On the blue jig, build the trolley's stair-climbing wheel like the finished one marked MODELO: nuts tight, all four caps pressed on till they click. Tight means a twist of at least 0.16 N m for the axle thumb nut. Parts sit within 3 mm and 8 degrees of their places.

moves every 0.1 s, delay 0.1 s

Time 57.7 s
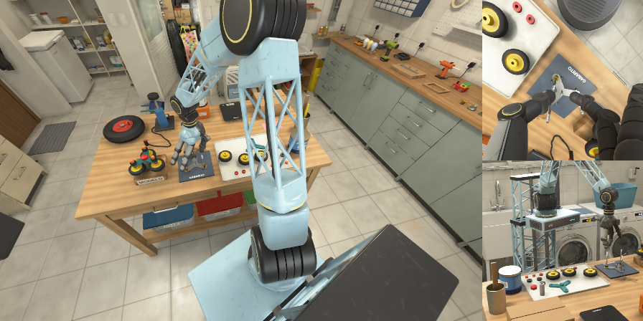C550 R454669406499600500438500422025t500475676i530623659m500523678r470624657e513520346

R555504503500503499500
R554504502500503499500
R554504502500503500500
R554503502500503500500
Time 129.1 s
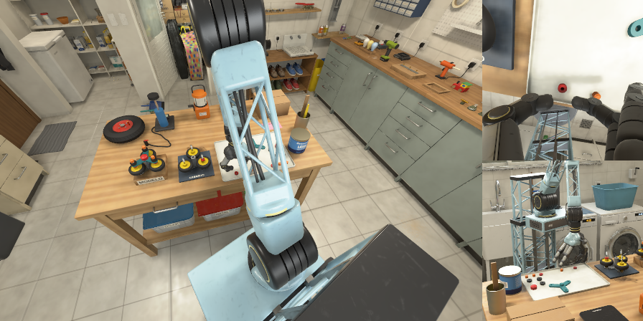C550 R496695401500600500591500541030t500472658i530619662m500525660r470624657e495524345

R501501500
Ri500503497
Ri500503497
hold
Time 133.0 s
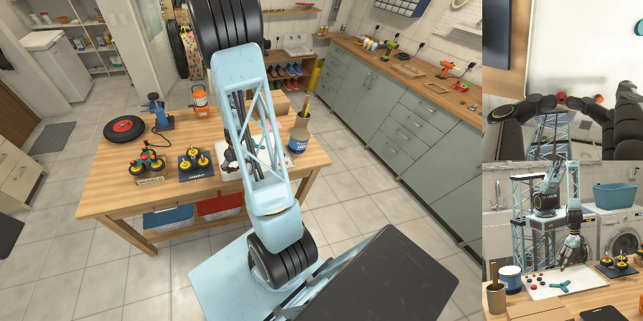C550 R494691401500600500590500544013t500479658i530603673m500515660r470601673e495521340

R473454502500478500500i500505497
R462462503500470500500
R454471503499463499500
R448482504499458499500
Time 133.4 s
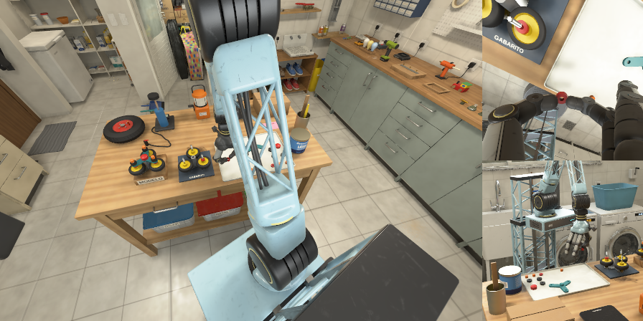C550 R481673402500600501567500574012t500480658i530607671m500515661r470596676e497515329

R445491504500457500500
R445497504500456501500
R446500504500456501500
R447502504500458501500
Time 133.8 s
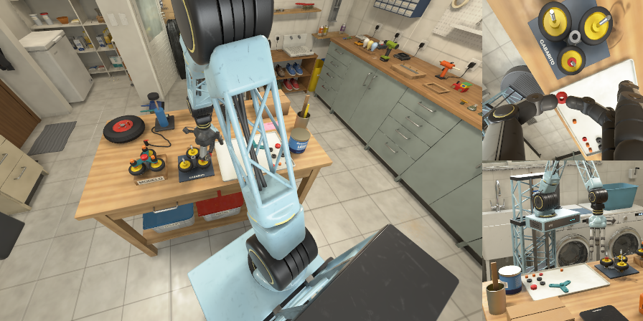C550 R458669404501600500507500600012t500480658i530608671m500515661r470596676e492517332

R448503503500460501500
R452504503500461500500
R456507503500464500500
R466510502500473501500
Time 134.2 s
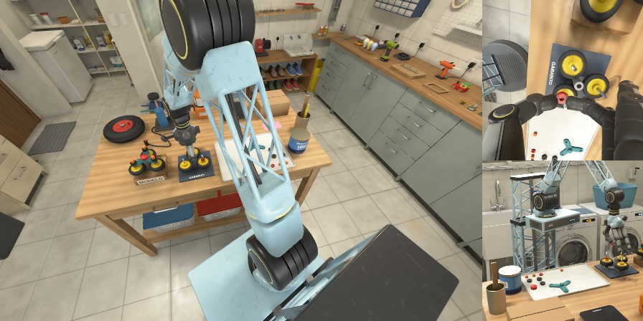C550 R436671405501600500448500586012t500480658i530608671m500515661r470596676e486523339

R477512501500482501500
R490508500500491501500
R497502501
hold
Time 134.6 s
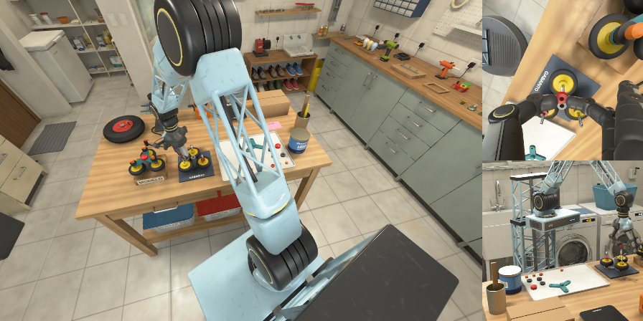C550 R427675405501600500430500571012t500480658i530608671m500515661r470596676e483526342

R501500500
hold
hold
hold
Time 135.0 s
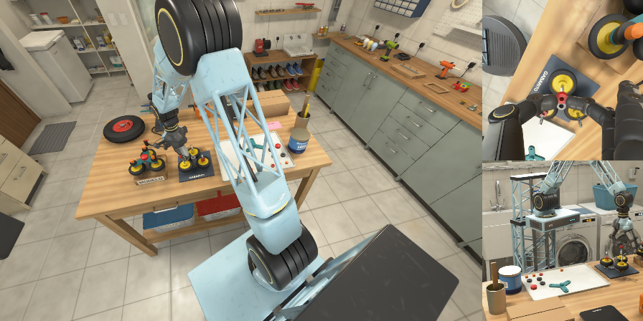C550 R427675406500600500430500572012t500480658i530608671m500515661r470596676e483526342

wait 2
R500504501
R501508502
R501510502
R500510501
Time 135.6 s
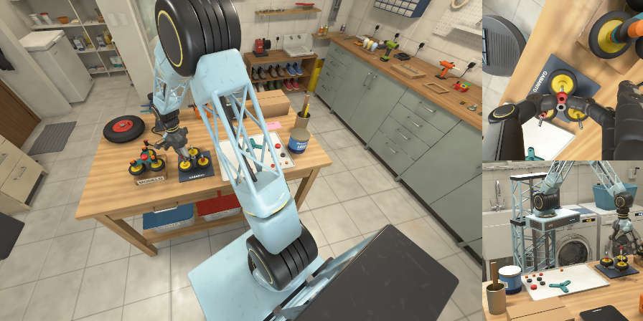C550 R428678406500600500430500572012t500480658i530608671m500515661r470596676e483527344

R500512500
R500516500
R500517500
R500515500
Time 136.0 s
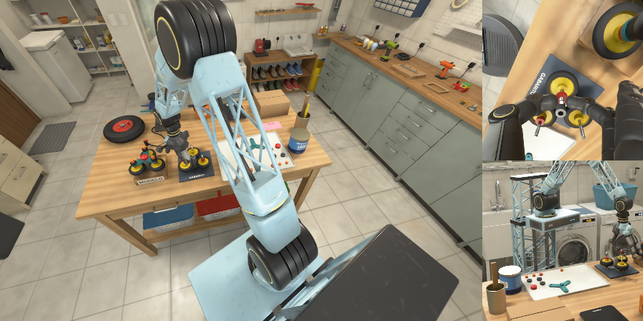C550 R427684406500600500430500572012t500480658i530608671m500515661r470596676e480530347

R500512500
R501509500
R501506500
hold
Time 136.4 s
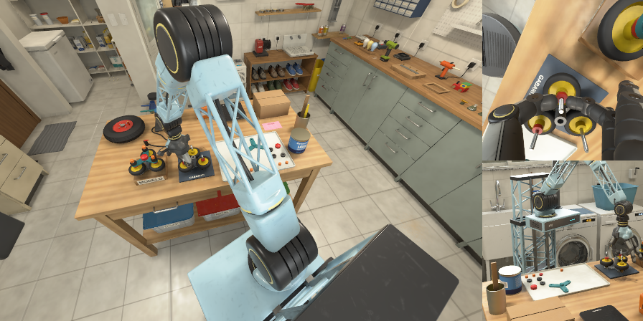C550 R427688406500600500430500572012t500480659i530608671m500515661r470596676e479532349

hold
Rt500504498m500493496r500499500
Rt500501499m500498499
Rt500499500m500501500r500501500
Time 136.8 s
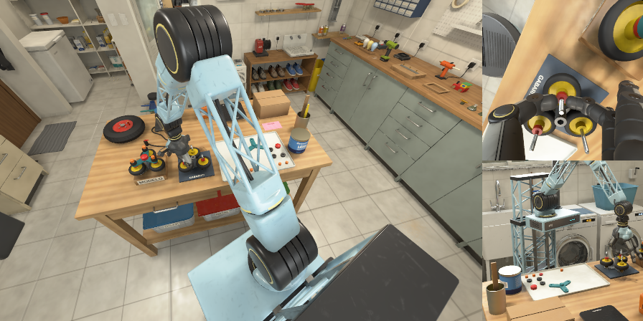C550 R427688406500600500430500572012t500480659i530608671m500515661r470594676e479532349

Rr500501500
R500499500t500498500
Rt500496500i500507495m500505500r500512494
Rt500494500m500508500r500517490
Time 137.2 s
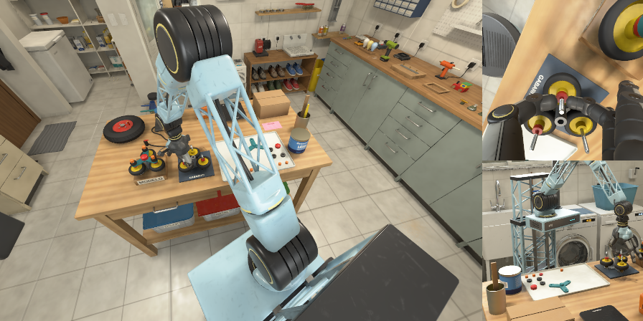C550 R427688406500600500430500572016t500478658i530609670m500517661r470598675e479532349

Rt500493500i500513490m500509500r500516490
Rt500496499r500514490
Ri500509492r500513490
Rr500510492
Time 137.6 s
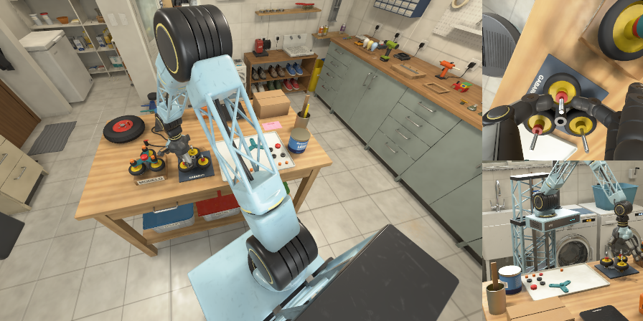C550 R427688406500600500430500572030t500472658i530621661m500526661r470618662e479532349

Ri500504496m500500499
Ri500503497
hold
R500498500r500501499
R500488500i500503497
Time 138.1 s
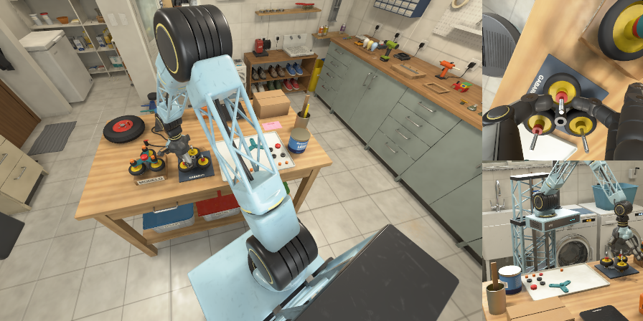C550 R427687406500600500430500572030t500472657i530619662m500526660r470624657e479532348

R500476500
R503462500i500503497
R508456501500499500500i500503497
R526467502500497500500
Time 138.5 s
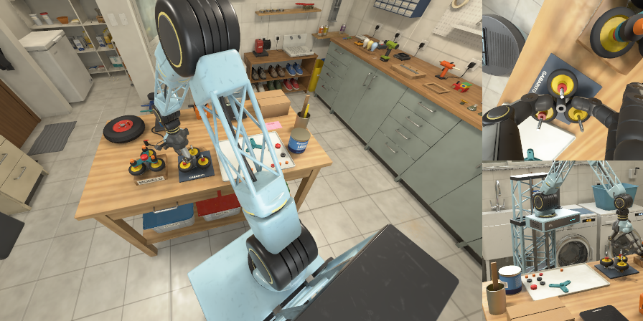C550 R430671407500600501429499571030t500472657i530616664m500526660r470625657e485525342

R544484503499495500500
R554496504499493500500
R555500504499493500500i500506495
R555502504500493499500
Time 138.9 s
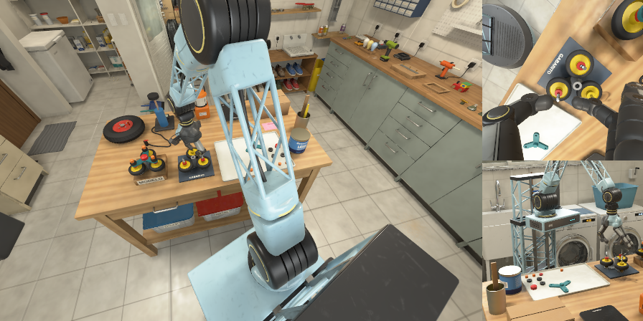C550 R450669408499600500423499564030t500472657i530616664m500526660r470625657e498519339

R555504504500493499500
R554504504500494499500i500505496
R554504504500494500500i500505496
R554503504500493500500i500505496
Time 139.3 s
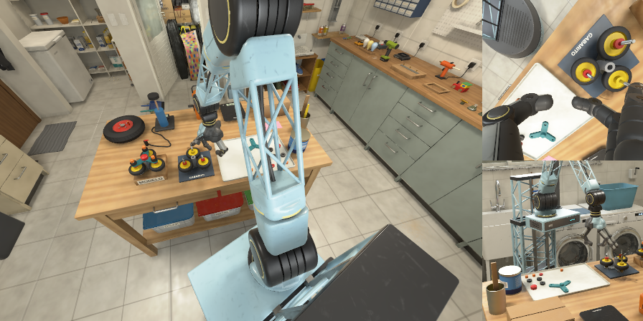C550 R474671409499600500417499556030t500472657i530621661m500526660r470625657e508517338

R555503504500493499500i500504496
R554504504500494499500
R554504504500494499500i500503497
R555504504500493499500
